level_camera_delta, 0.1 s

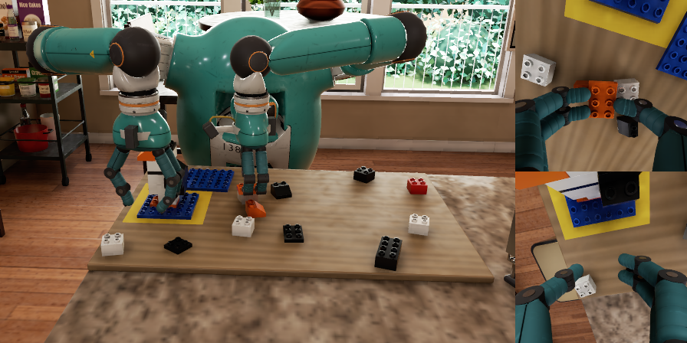R -177 363 770, -1 100 0, 98 1 -18, 43, tips 0 -31 145, 12 29 147, -12 29 147. L -9 386 865, 0 100 1, -17 -1 99, 25, tips 0 23 130, 12 -20 131, -12 -20 131. Base. Camera 438, 0 38 93, 100 -1 0

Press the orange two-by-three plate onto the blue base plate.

R500500500500500500499t500500500i500500500m500500500 L463500545501514500486t500495497i500504498m500504498 B500500500
